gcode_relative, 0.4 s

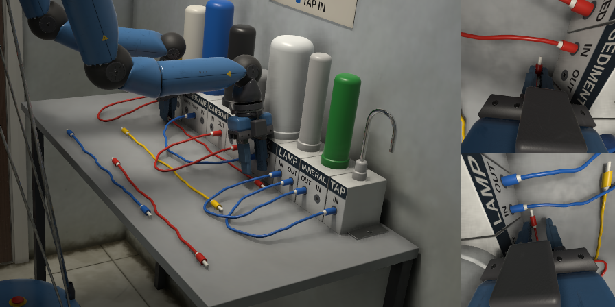R 515 -310 49, 5 -26 -97, -100 -1 -6, 32. L 520 140 25, 13 27 -95, 99 5 15, 12. Base. Camera -354 -1499 684, 52 77 -38, 85 -53 9

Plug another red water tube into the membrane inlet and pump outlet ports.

T1 G91 G1 X0.2 Y0.1 Z-25.4 A0.1 B0.7 C-0.3 S46.0
T2 G91 G1 X0.0 Y0.0 Z0.0 A0.0 B0.0 C0.0 S0.0
